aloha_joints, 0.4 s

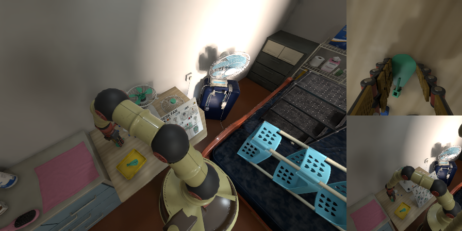R joints -18 38 32 77 0 32 -102, 623 198 21, 0 0 -100, 86 51 0, 43. Torso joints 244. Base. Camera 33 147 965, 45 -37 -81, -64 -77 0
[-0.323, 0.668, 0.560, 1.346, -0.002, 0.565, -1.781, 0.32, 0.244, 0.000, 0.000, 0.000]

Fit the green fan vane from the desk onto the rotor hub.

[-0.311, 0.586, 0.529, 1.382, 0.036, 0.659, -1.426, 0.28, 0.244, 0.000, 0.000, 0.000]
